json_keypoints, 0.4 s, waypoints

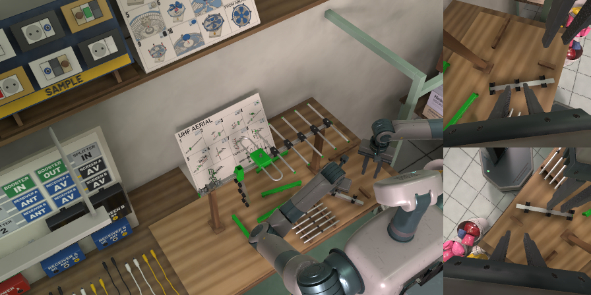R 432 -359 129, 0 0 -100, 86 52 0, 36. L 476 -220 82, 21 -36 -91, -86 -50 0, 34. Base. Camera -243 660 1666, 57 -30 -77, -53 -85 -6
{"right": {"points": [431.7, -359.9, 249.0, 408.0, -374.0, 128.9, 456.3, -344.8, 129.1]}, "left": {"points": [450.2, -176.3, 190.5, 452.3, -233.4, 81.5, 499.4, -206.0, 81.7]}, "base": [0.0, 0.0, 0.000]}

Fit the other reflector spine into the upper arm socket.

{"left": {"points": [449.9, -174.7, 147.8, 451.8, -232.3, 39.1, 499.1, -205.4, 39.2]}, "base": [0.2, 0.1, 0.000]}
